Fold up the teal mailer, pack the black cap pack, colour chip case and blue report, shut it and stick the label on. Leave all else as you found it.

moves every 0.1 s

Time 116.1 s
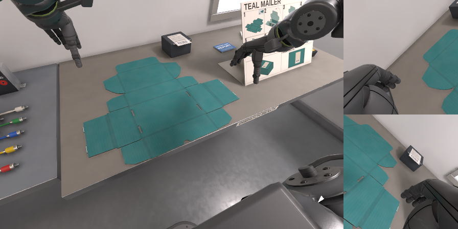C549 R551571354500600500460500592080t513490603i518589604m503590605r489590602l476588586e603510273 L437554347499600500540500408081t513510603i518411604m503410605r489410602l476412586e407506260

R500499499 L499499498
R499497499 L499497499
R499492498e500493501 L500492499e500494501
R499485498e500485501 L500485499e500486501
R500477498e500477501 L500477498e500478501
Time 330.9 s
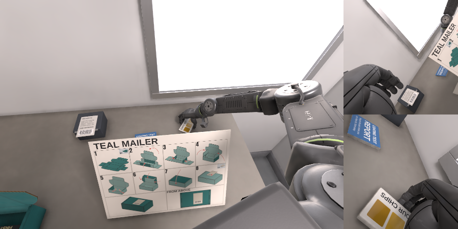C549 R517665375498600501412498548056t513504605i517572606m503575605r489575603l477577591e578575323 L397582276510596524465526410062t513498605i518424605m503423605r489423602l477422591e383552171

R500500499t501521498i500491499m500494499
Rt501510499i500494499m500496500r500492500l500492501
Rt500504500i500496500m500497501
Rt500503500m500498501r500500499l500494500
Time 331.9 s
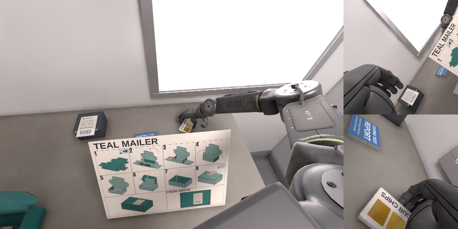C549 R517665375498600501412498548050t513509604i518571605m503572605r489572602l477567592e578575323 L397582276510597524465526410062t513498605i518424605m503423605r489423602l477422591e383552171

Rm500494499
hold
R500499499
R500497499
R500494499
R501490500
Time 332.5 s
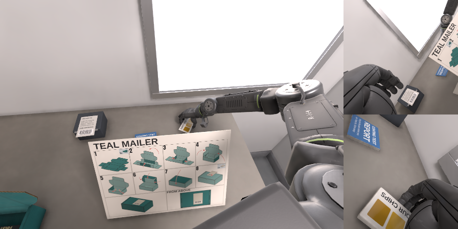C549 R517663375498600501412498548050t513509604i518571605m503572605r489572602l477567592e579574323 L397582276510597524465526410062t513498605i518424605m503423605r489423602l477422591e383552171

R501486499
R500481499
R500477499e504481502
R500474499
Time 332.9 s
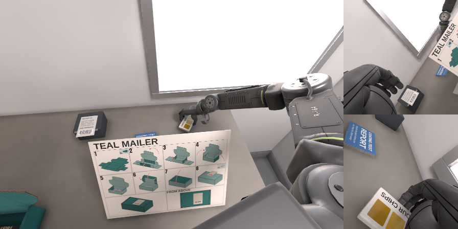C549 R517657375498600501412498548050t513509604i518571605m503572605r489572602l477567592e580570323 L397582276510597524465526410062t513498605i518424605m503423605r489423602l477422591e383552171

R501474499
R500477499
R500482499
R500487499
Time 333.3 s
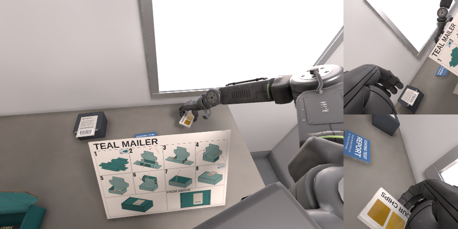C549 R517650375498600501412498548050t513509604i518571605m503572605r489572602l477567592e582564323 L397582276510597524465526410062t513498605i518424605m503423605r489423602l477422591e383552171

R500492499
hold
hold
Rt502521497i499487499
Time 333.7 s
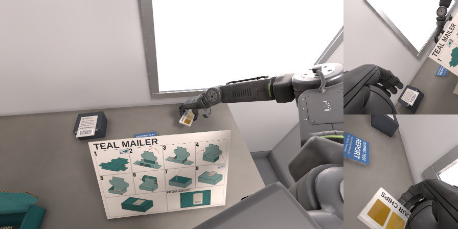C549 R517649375498600501412498548050t513509604i518571605m503572605r489572602l477567592e583563323 L397582276510597524465526410062t513498605i518424605m503423605r489423602l477422591e383552171

hold
hold
R501497499
R501493499
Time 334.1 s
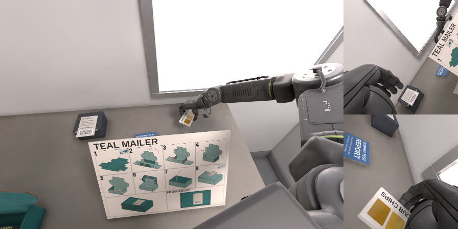C549 R517648375498600501412498548050t514509604i517571605m503571605r489572602l477567592e583563323 L397582276510597524465526410062t513498605i518424605m503423605r489423602l477422591e383552171

R501488499
R500483499
R500476499
R500471499
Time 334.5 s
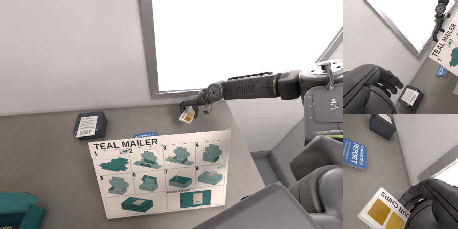C549 R517642375498600501412498548050t514509604i517571605m503571605r489572602l477567592e584560322 L397582276510597524465526410062t513498605i518424605m503423605r489423602l477422591e383552171

R500464499
R500459499
R500452498
R498448497t500521497
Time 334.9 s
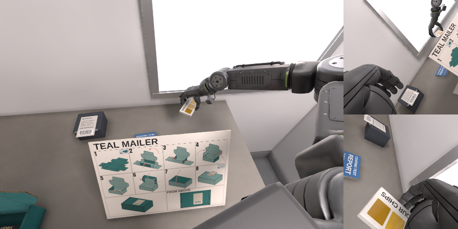C549 R517628375498600501412498548050t514509604i517571605m503571605r489572602l477567592e588555319 L397582276510597524465526410062t513498605i518424605m503423605r489423602l477422591e383552171

R495446495
R492446493
R488447489
R484448486
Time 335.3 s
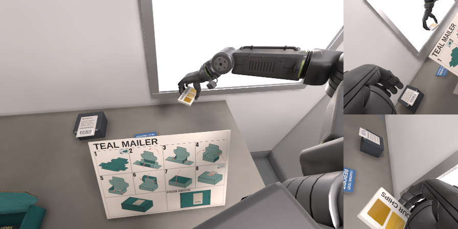C549 R515611373498600501412498548050t513509604i517571605m503571605r489572602l477567592e592550317 L397582276510597524465526410062t513498605i518424605m503423605r489423602l477422591e383552171

R480452482e498482499
R476456479
R475462477
R475467477
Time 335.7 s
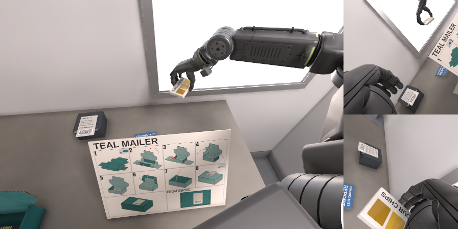C549 R507595367498600502412498548050t513509604i517571605m503571605r489572602l477567592e591543316 L397582276510597524465526410062t513498605i518424605m503423605r489423602l477422591e383552171

R477472479t499521497i500487499m501494499
R480476482
R484481485
R487485488
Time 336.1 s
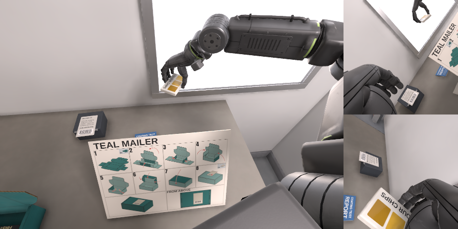C549 R499586360498600501412498548050t512508604i517571605m504571605r489572602l477567592e588539318 L397582276510597524465526410062t513498605i518424605m503423605r489423602l477422591e383552171

R491489491
R494492494
R497496496
hold
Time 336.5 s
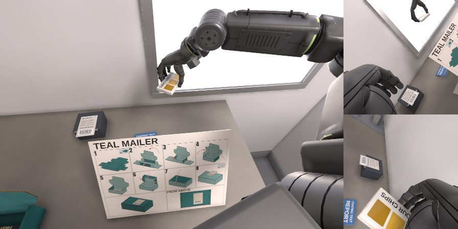C549 R496584358498600501412498548050t512508604i517571605m504571605r489572602l477567592e587538318 L397582276510597524465526410062t513498605i518424605m503423605r489423602l477422591e383552171

hold
R501499499
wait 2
B498505502
B494514505
B489524508
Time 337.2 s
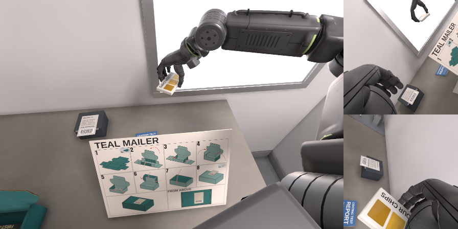C549 R496584358498600501412498548050t512508604i517571605m504571605r489572602l477567592e586538317 L397581275509597524465526410062t513498605i518424605m503423605r489423602l477422591e382552170

Rt501521497m500494499 B485533511
B481542514
B477550516
B475556519
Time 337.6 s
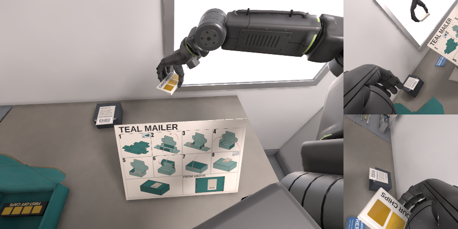C549 R496584357498600501412498548050t512508604i517571605m504571605r489572602l477567592e586537318 L397581275510597524465526410062t513498605i518424605m503423605r489423602l477422591e383552170

B473560520
B471562521
B470564522
B471564522
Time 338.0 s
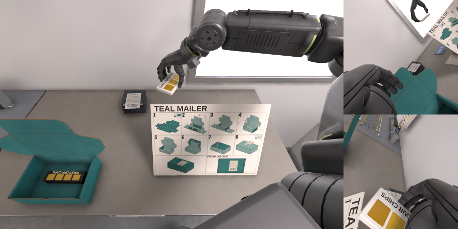C549 R496584358498600501412498548050t512508604i517571605m504571605r489572602l477567592e587538318 L398582276510597524465526410062t513498605i518424605m503423605r489423602l477422591e384552171

B472562521
B473557520
B476552518
B479546515
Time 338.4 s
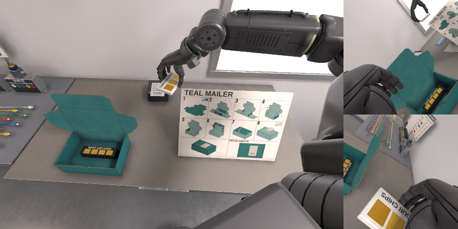C549 R497583358498600501412498548050t512508604i517571605m504571605r489572602l477567592e588538319 L398582276510596524465526410062t513498605i518424605m503423605r489423602l477422591e384552172

B483538513
B487529510
Rt502521497 B491519507
B496509503
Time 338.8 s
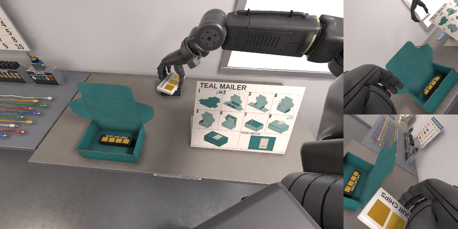C549 R497583359498600501412498548050t512508604i517571605m504571605r489572602l477567592e587538319 L398582277510596525465527410062t513498605i518424605m503423605r489423602l477422591e384552172

hold
hold
hold
hold
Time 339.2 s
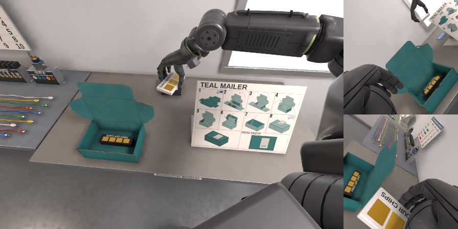C549 R496584358498600501412498548050t513508604i517571605m504571605r489572602l477567592e587538318 L398582276510597524465526410062t513498605i518424605m503423605r489423602l477422591e383552171

hold
hold
hold
hold
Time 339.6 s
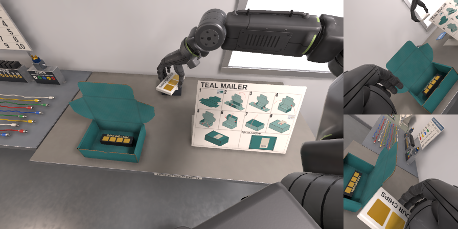C549 R496583358498600501412498548050t513508604i517571605m504571605r489572602l477567592e587538319 L397582276510596524465526410062t513498605i518424605m503423605r489423602l477422591e384552171

R500501498500501500500
R497503495500502500500
R493505491500504500500
R489508489500506500500
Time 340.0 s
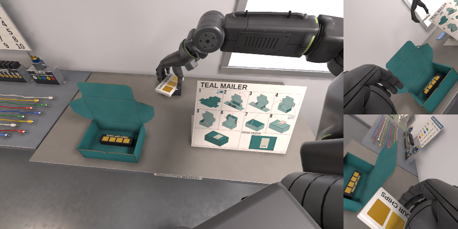C549 R495585357498600501413498549050t513508604i517571605m504571605r489572602l477567592e586537319 L397582276510597524465526410062t513498605i518424605m503423605r489423602l477422591e383552171

R485511486500508500500
R481515482500509500500
R477519479500512501500
R473522475500514501500
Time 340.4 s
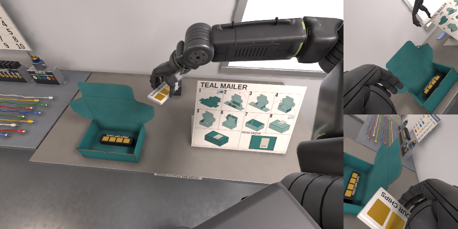C549 R489590352498600501419498559050t513508604i517571605m504571605r489572602l477567592e582536322 L397582276510597524465526410062t513498605i518424605m503423605r489423602l477422591e383552171

R469526472500516500500t500521497i500487499m500494499
R465528470500518500500e452498521
R462531470500519500500e443502522
R461532473501520501500e437507520
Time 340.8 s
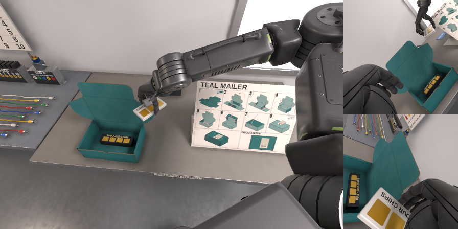C549 R477600342499600502433498574050t513508604i517571605m503571605r489572602l477567592e567536329 L397582276510597524465526410062t513498605i518424605m503423605r489423602l477422591e383552171

R461533478501520501500e435514517
R462532483500521501500e434516512
R462533489500521501500e432512506
R463533496500521501500e428505498
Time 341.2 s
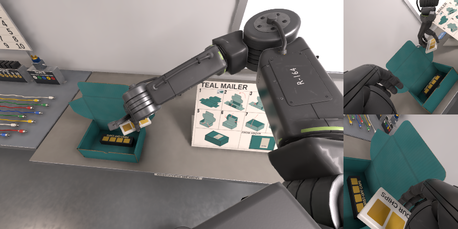C549 R465610336499600502451498587050t513508604i517571605m503571605r489572602l477567592e544541333 L397582276510597524465526410062t513498605i518424605m503423605r489423602l477422591e384552171

R464533503500521500500e431505493
R464532509501521500500e439513491
R465532515501521500500e447524490
R466533520501521501500e451532488
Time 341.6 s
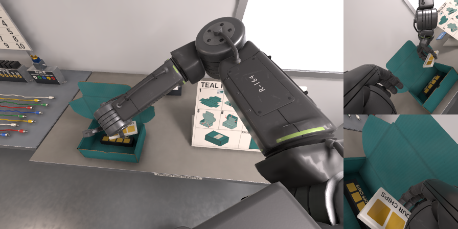C549 R452622338500600502474498597050t513508604i517571605m503571605r489572602l477567592e522545331 L398582276510597524465526410062t513498605i518424605m503423605r489423602l477422591e384552171

R467533523500521501500
R468533524500520501500
R470532522501518501500e463545480
R475533519501516501500e469550478
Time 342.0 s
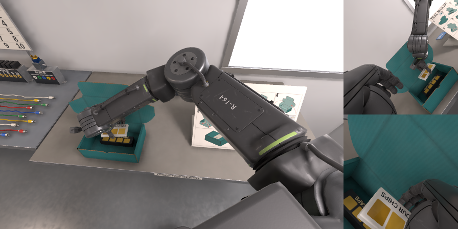C549 R438635346501600502501498600050t513508604i517571605m503571605r489572602l477567592e506558325 L398582276510597524465526410062t513498605i518424605m503423605r489423602l477422591e384552171

R485534513501511501500e481551481
R495535507e492547485
R501533503e498540488
R503530501e500533489
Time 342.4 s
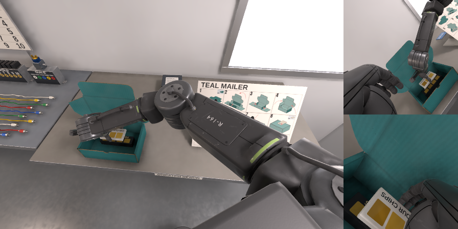C549 R434647350500600502511498599050t513508604i517571605m503571605r489572602l477567592e502574319 L398582276510597524465526410062t513498605i518424605m503423605r489423602l477422591e384552171

R503524501e499525490
R503519500e499520492
R502513500t499521497e499515493
R502510500e499512494
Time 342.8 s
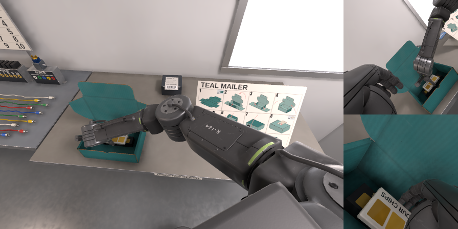C549 R434654350500600502511498599050t513508604i517571605m503571605r489572602l477567592e502582317 L398582276510596524465526410062t513498605i518424605m503423605r489423602l477422591e384552171

hold
hold
hold
R502500500500500500500t500515498i500491499m500496499e500505498
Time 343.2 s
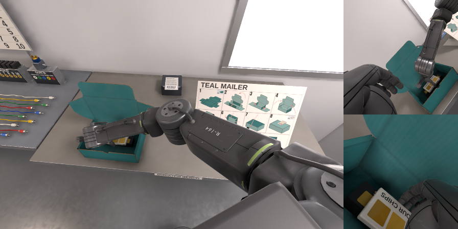C549 R434656350500600503511497599049t512508604i517570605m503571605r489572602l477567592e502584316 L398582276510596524465526410062t513498605i518424605m503423605r489423602l477422591e384552171

Rt500505500i500497500m500498500r500499500e501506498
Rt500499500i500501500m500501500r500501500l500501500
Rt500499500r500502500l500502500e501506497
Rt500499500i500502500m500502500r500503500l500503500
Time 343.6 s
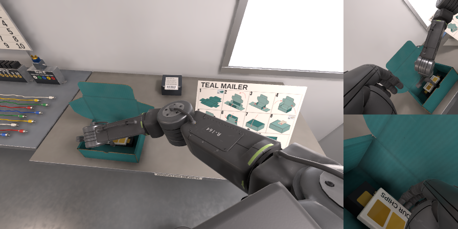C549 R434656350500600503511497599052t512506604i517572605m503572605r489573602l477567592e502585316 L398582276510596524465526410062t513498605i518424605m503423605r489423602l477422591e384552171

Rt500499500i500502500m500502500
Rt500497500i500503500m500503500r500503500l500503500
R501499499t500497500i500503500l500503500
Rt500497500r500501500l500505500
